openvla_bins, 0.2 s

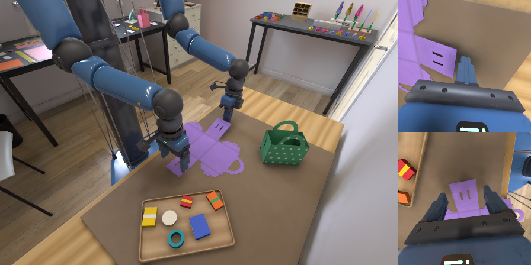R -81 91 620, -2 72 69, -77 -45 45, 80. L 120 -54 818, -11 79 61, 62 -42 66, 0. Base. Camera 552, 2 -72 -69

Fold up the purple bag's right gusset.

128 128 128 128 128 128 217 128 128 129 128 128 128 0 128 128 128
